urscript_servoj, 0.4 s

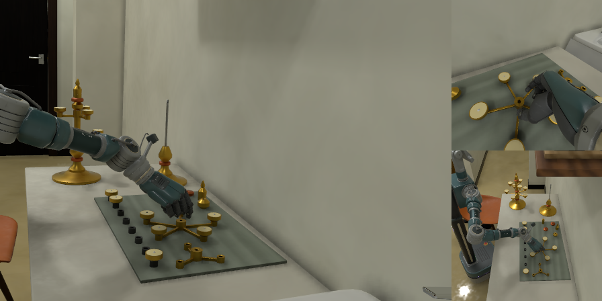R joints 98 115 -120 107 33 -43 116, 357 -622 61, 50 6 -86, 13 -99 0, 29, tips 15 16 124, 15 76 126, 6 44 74, -10 40 66, -22 39 59. Torso joints 634. Base. Camera -601 -1403 495, 81 55 -20, 57 -82 7
servoj([1.7141, 2.0009, -2.0874, 1.8628, 0.5682, -0.7551, 2.0162])
rq_move(177)
set_thumb([0.015, 0.016, 0.124])
set_index([0.015, 0.076, 0.126])
set_middle([0.006, 0.044, 0.074])
set_ring([-0.010, 0.040, 0.066])
set_little([-0.022, 0.039, 0.059])
set_torso([0.634])
set_base([0.000, 0.000, 0.0000])

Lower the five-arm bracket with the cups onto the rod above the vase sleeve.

servoj([1.7577, 1.9370, -2.2147, 1.8162, 0.4607, -0.7260, 2.1569])
rq_move(204)
set_thumb([0.015, 0.022, 0.124])
set_index([0.015, 0.067, 0.126])
set_ring([-0.010, 0.040, 0.065])
set_little([-0.021, 0.039, 0.059])
set_base([0.000, 0.000, 0.0002])
